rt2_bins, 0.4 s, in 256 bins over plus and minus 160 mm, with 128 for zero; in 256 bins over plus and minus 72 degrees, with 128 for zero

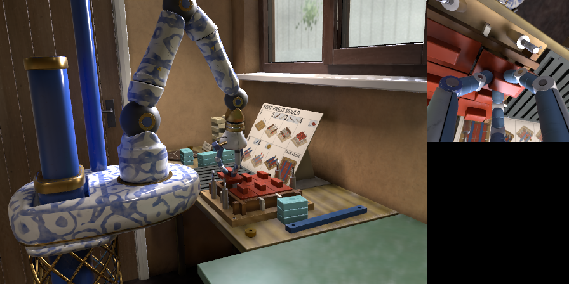R 366 80 98, -3 16 -99, 2 99 16, 19, tips 0 -17 146, 16 9 146, -15 9 146. Base. Camera -98 -1037 468, 33 92 -21, 94 -35 -4

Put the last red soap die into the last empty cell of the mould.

0 128 128 118 127 126 129 247 128 128 128 128 129 129 128 128 128 128 128 128
